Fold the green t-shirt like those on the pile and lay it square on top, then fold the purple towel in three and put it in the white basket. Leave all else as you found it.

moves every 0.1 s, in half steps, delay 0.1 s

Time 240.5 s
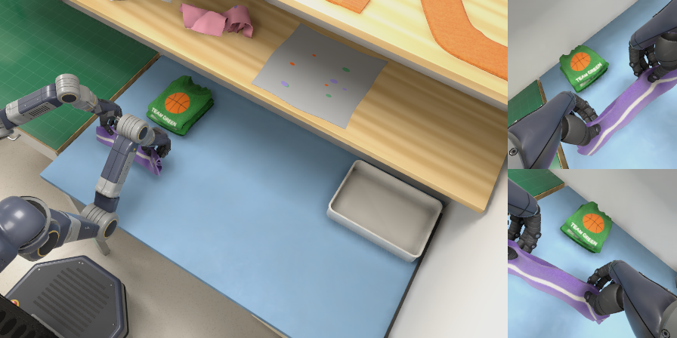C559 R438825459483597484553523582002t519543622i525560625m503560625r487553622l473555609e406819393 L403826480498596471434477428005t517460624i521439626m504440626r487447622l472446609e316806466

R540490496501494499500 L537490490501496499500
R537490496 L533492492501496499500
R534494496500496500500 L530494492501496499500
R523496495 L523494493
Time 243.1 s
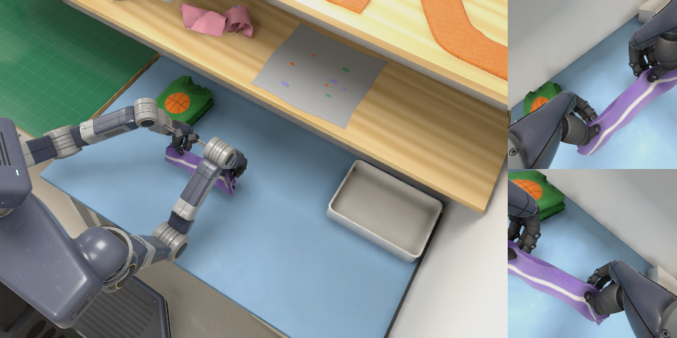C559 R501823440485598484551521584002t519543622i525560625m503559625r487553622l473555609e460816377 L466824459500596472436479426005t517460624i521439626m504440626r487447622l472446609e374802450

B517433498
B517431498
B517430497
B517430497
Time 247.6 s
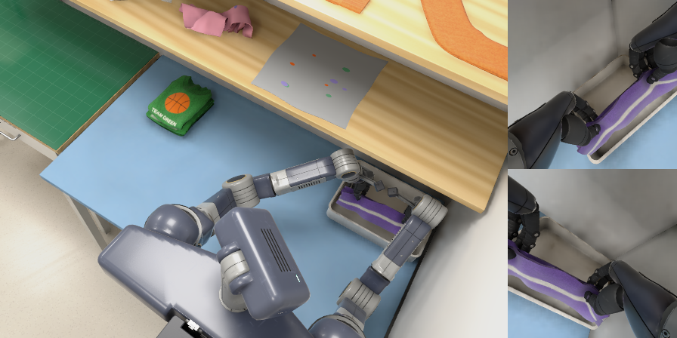C559 R638821402489599488556516582002t519543622i525560625m503560625r487553622l473555609e590809336 L604821423504597475432484428004t517459623i521439626m504441626r487447622l472446609e509793406

R509520510 L509520510t500486495i500513496m501507497
R507524507500502497500 L507524507
R504524504 L504524507r500501500
R501522504 L503522506i499514495
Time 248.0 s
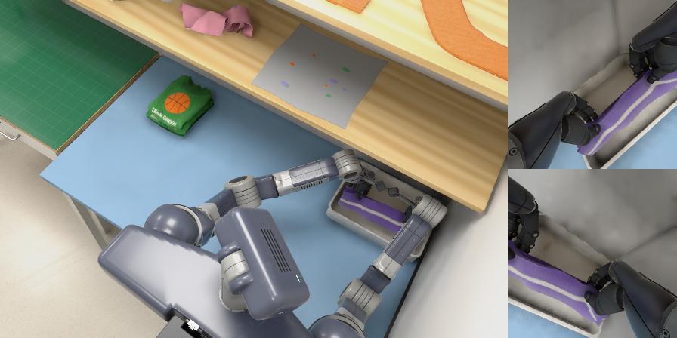C559 R640826404490599488556515581002t519543622i525560625m503560625r487553622l473555609e590808336 L606826425504597475432484428005t518460624i521439626m504440626r487447622l472446609e511793405

R501518504 L500518503499500499500
R500510503 L499510501
hold
L497498500501500499500
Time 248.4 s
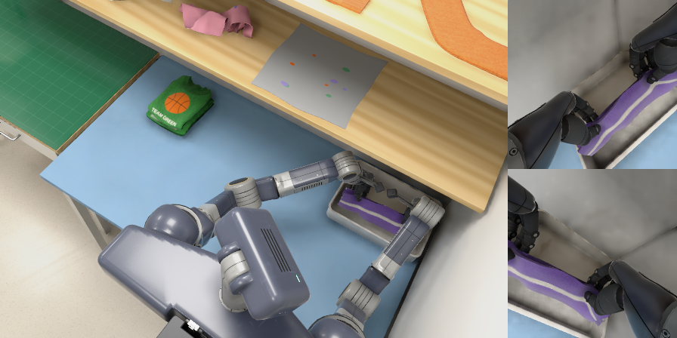C559 R641829405490599488557515581002t519543622i525560625m503560625r487553622l473555609e589809335 L607829426504597474432484428005t517460624i521439626m504440626r487448622l472446609e511794405

R497498497
hold
R499500499
R497504500 L497504500
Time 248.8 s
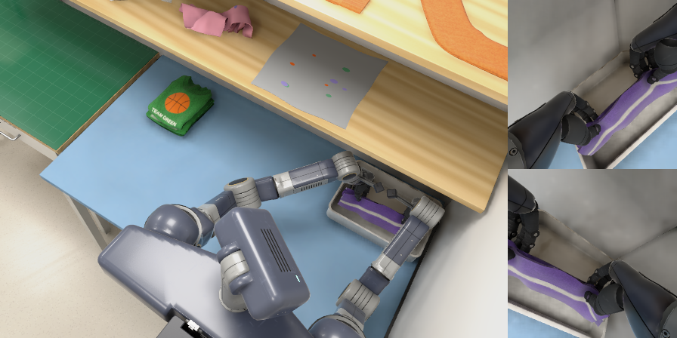C559 R641829405490599488557515581002t519543622i525560625m503560625r487553622l473555609e589809335 L607829426505597475432485428005t518460624i521439626m504440626r487448622l472446609e510794405

R497510500 L497510500
R496514501 L496514501
R496516501 L496516501
R499516501 L497518503
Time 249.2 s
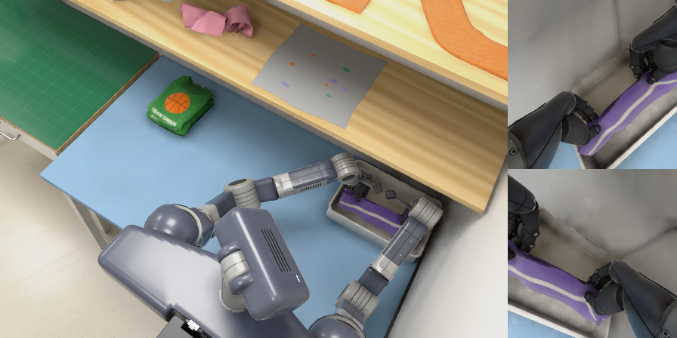C559 R641832406490599488557515581002t519543622i525560625m503560625r487553622l473555609e589810335 L606832427505597475432485428005t518460624i521439626m504440626r487448622l472446609e510795404

R500518503500500500500 L498518504
R500518503 L498518504
R500518506 L498518504
R500520506 L501520504
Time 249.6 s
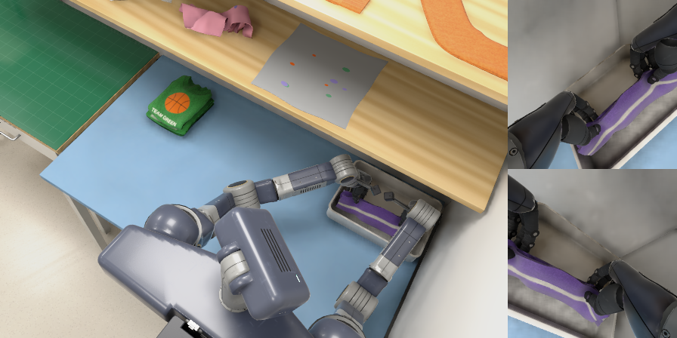C559 R641836406490599488557516581002t519543622i525560625m503560625r487553622l473555609e588811334 L606836428505597475432485428005t518460624i521439626m504440626r487448622l472446609e510796404

R503520506 L501520507
R504520507 L504518507e507492502
R505518509500500500500 L505518509
R507518510 L507518510
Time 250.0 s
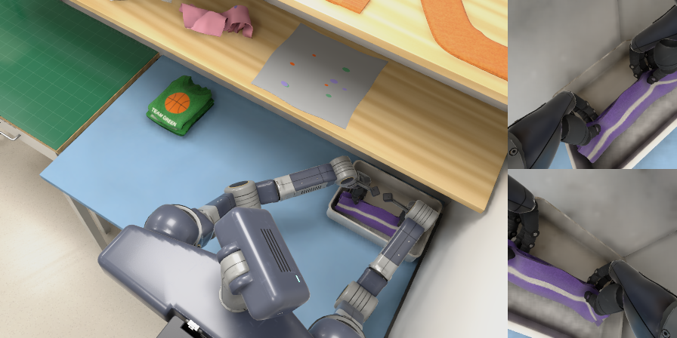C559 R642841408490599488557516581002t519543622i525560625m503560625r487553622l473555609e588811334 L608841429505597475432485428005t517460624i521439626m504440626r487448622l472446609e511796403

R507516510 L507518510
R507516510 L507516510
R507514510 L505514509
R505512509 L504514507
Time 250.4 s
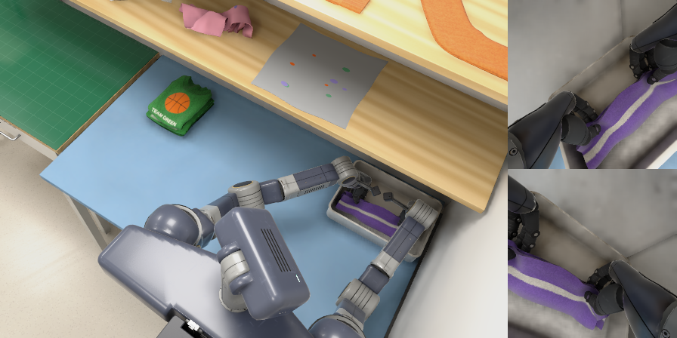C559 R644845411489599488556516581002t519543622i525560625m503560625r487553622l473555609e589809336 L610845432505597474432484428005t517460624i521439626m504440626r487448622l472446609e513795402

R504512507 L502512509
R504510507 L502510509
R503508506 L503508506
R503506503 L501506504
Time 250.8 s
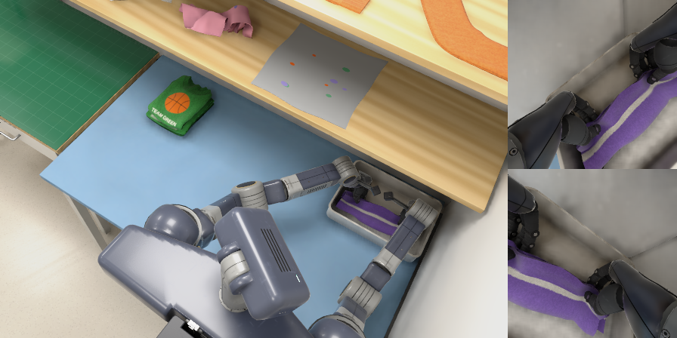C559 R645848413489599488556516581002t519543622i525560625m503560625r487553622l473555609e590808337 L611848434505597475432484428005t517460624i521439626m504440626r487448622l472446609e516793401

R501504501 L500504503
R499502501 L499502501
hold
hold
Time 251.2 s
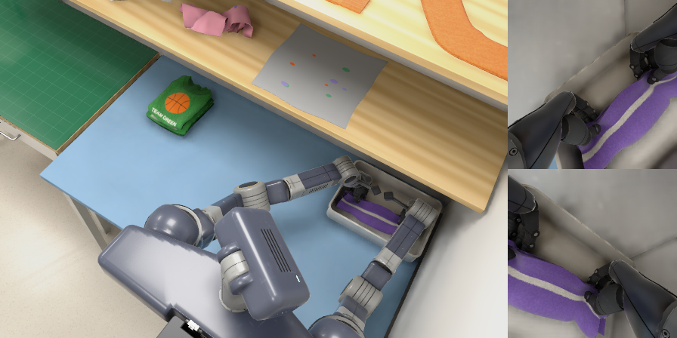C559 R646849414489599488557516581002t519543622i525560625m503559625r487553622l473555609e590807337 L612849435505597475432485428005t517460624i521439626m504440626r487448622l472446609e517792401

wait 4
L496500498
hold
hold
hold
R500498500t500525488i495481493m501490496r500501500l500501500 L499498501t499487495i499512496m500507497r500500499
R501498504501500499500t498510496i496490497m501496498r500505500l499505500 L500496503501500499500t498496498i499507497m500503498r500496500l500496500
R503498506503500497500t497493501i497499499m501501499r500508500l499508500 L501496501503500497500t498506500i500501499m500498499r500492499l501493500
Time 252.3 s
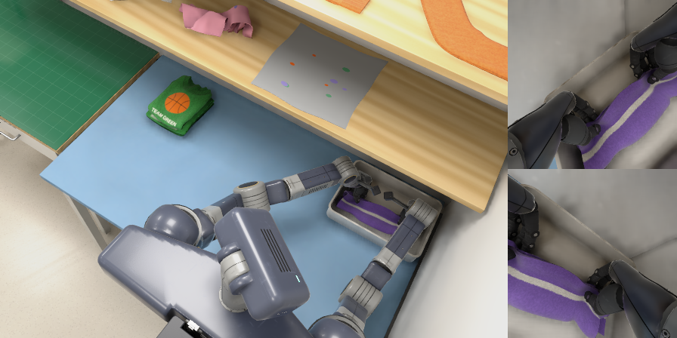C559 R646849414489599488556516581002t519543622i524561626m503559625r487554622l473555609e591807337 L611850435505597475432485428005t517460624i521439626m504440626r487448622l472446609e517792401

R501498504503500497500t497489502i499501499m500502500r500507500l500507500 L501498501503500497500t498507501i500500499m500499499r500492500l500492500
R500498503t497485502i499504499m500505500r500507500l500508500 L500498503503500497500t498510500i500495499m500495499r500491500l500491500
R500498503503500497500t498488502i499504500m500505500l501505500 L501496501503500497500t498507500m500496499r500495500
R501496504t498488501i500505500m500505500r500505500l500505500 L501496501t498509500i500494500m500495500r500494500l500493500
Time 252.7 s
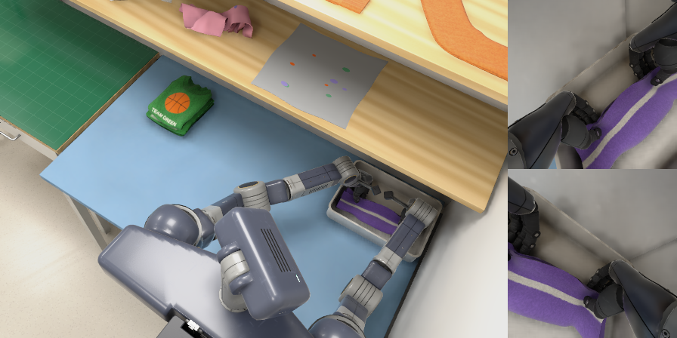C559 R647849415491599490557514581015t516532624i521563625m504562625r487562621l472564609e591807338 L612849436506597477432487428015t516468624i521438625m504438625r487438622l472437609e517792401

R500496506503500497500t499491500m500504500r500504500l500504500 L501496501503500497500t499508500m500496501r500495500l500495500
R500496506t500492499i500504500m500504500r500505500l500505500 L501496501t500508500i500496501m500496501r500495500l500495500
R500498503504500499500t501499499i500504500m500504500r500504500l500504500 L500498503501500499500t501503500i500496500m500496500r500495500l500495500
R501496504t501501500i500504500m500504500r500504500l500504500 L501496501503500497500i500496500m500496500r500496500l500496500
